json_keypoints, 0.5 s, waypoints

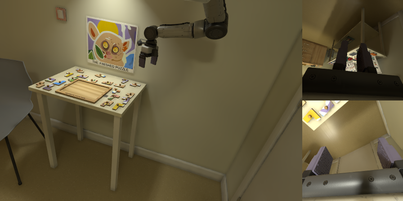R 326 -441 1007, 0 0 -100, 0 -100 0, 94. L 235 405 1160, -30 25 -92, -64 -77 0, 22. Base. Camera -312 365 1340, 50 -71 -49, -76 -64 14
{"right": {"points": [325.7, -441.5, 1127.2, 325.9, -384.5, 1007.2, 326.0, -498.5, 1007.2]}, "left": {"points": [270.9, 375.0, 1270.1, 221.6, 389.1, 1159.6, 248.5, 421.2, 1159.6]}, "base": [0.0, 0.0, 0.000]}

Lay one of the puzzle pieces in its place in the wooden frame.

{"right": {"points": [324.8, -441.9, 1127.0, 324.8, -385.1, 1006.9, 324.9, -499.1, 1007.1]}, "left": {"points": [269.9, 374.5, 1269.7, 220.6, 388.5, 1159.2, 247.5, 420.5, 1159.2]}, "base": [30.6, -69.3, -0.309]}
